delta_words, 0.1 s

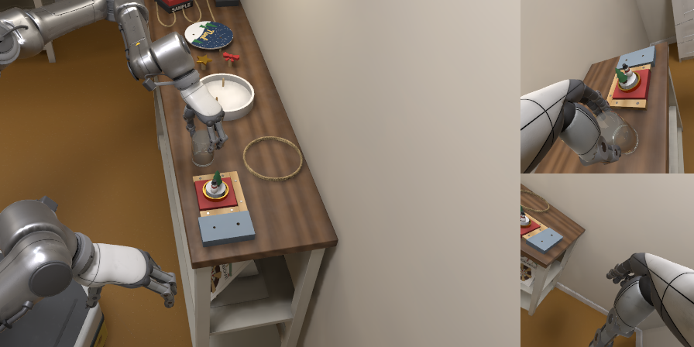R -153 791 449, 0 100 0, 98 0 19, 104, tips 9 -10 133, 25 112 135, 7 113 135, -11 113 131. L -70 923 963, 0 100 0, -81 0 59, 50, tips 13 -17 134, 26 -83 135, 7 -84 135, -11 -46 60. Camera 995, 6 73 68, 100 -8 0

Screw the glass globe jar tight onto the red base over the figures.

R right 0 L up 5 tipaway 0 close 14t502479497i499511498m500511497r500500500
